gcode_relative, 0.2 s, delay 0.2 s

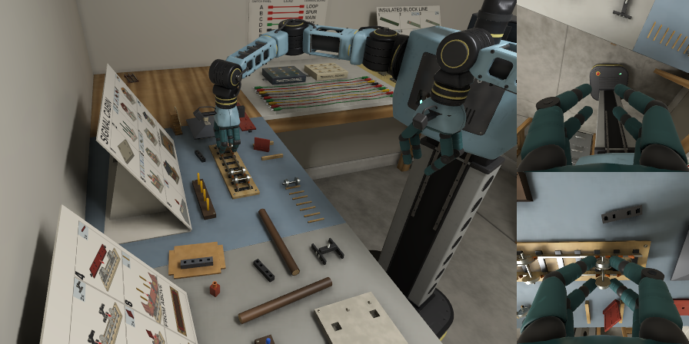R 461 -433 45, -1 0 -100, -33 -95 1, 16, tips 19 -16 130, 19 16 131, -19 16 130, -19 -16 131. L 317 68 211, -1 0 -100, 0 -100 0, 30, tips 19 23 131, 19 -23 131, -19 -23 131, -19 23 131. Base. Camera 964 313 588, -53 -62 -58, -78 62 4

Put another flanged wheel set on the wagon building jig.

T1 G91 G1 X-0.1 Y0.2 Z-2.4 A0.0 B0.0 C0.0 S1.2
T2 G91 G1 X0.0 Y0.0 Z0.0 A0.0 B0.0 C0.0 S30.2
